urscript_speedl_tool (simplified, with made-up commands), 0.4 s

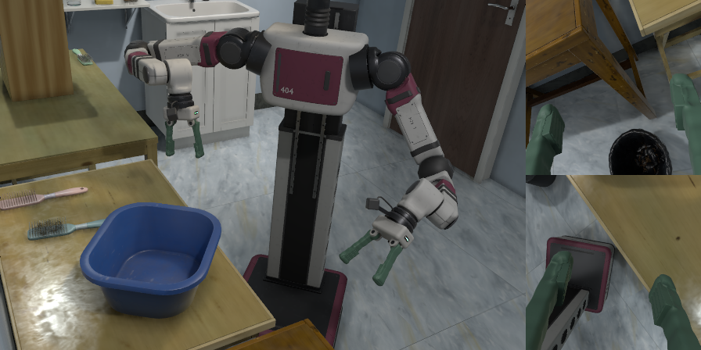R -167 674 1286, 10 97 -24, -92 18 35, 74. L 260 738 914, -63 60 -49, -47 21 86, 100. Camera 850, 3 50 87, 100 -6 0

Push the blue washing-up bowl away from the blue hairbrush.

right: speedl(in_tool([0.098, -0.065, 0.164, 0.37, 0.52, 0.33]), a=5)
right: rq_move(214)
left: speedl(in_tool([0.000, 0.000, 0.000, 0.00, 0.00, 0.00]), a=5)
left: rq_move(0)
